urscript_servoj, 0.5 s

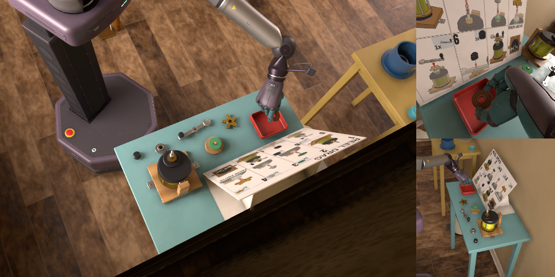R joints -49 103 -79 43 48 62 116, 711 183 866, 35 2 -94, 6 -100 0, 22, tips 15 21 124, 15 72 125, 6 45 63, -10 43 56, -22 42 50. Torso joints 819. Base. Camera 686 -430 1891, -10 36 -93, 83 55 12
servoj([-0.8628, 1.7955, -1.3865, 0.7508, 0.8364, 1.0863, 2.0166])
rq_move(196)
set_thumb([0.015, 0.021, 0.124])
set_index([0.015, 0.072, 0.125])
set_middle([0.006, 0.045, 0.063])
set_ring([-0.010, 0.043, 0.056])
set_little([-0.022, 0.042, 0.050])
set_torso([0.819])
set_base([0.000, 0.000, 0.0000])

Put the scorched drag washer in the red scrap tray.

servoj([-0.8420, 1.8625, -1.3973, 0.7141, 0.8651, 1.0570, 2.0526])
rq_move(236)
set_thumb([0.015, 0.038, 0.120])
set_index([0.017, 0.055, 0.121])
set_middle([0.006, 0.044, 0.063])
set_little([-0.021, 0.041, 0.051])
